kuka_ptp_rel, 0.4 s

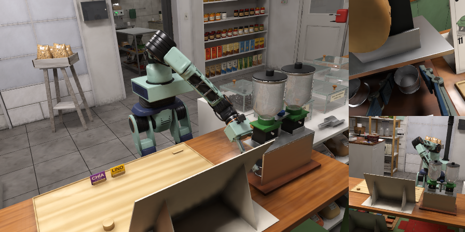R joints 28 72 43 111 19 -55 -51, 677 59 55, 81 -3 -58, -3 -100 1, 65. Torso joints 439. Base. Camera 1256 -618 647, -80 45 -41, 52 85 -8

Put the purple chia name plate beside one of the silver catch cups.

PTP_REL {A1 7.03, A2 -3.91, A3 0.67, A4 13.44, A5 -3.54, A6 -5.26, A7 2.46}
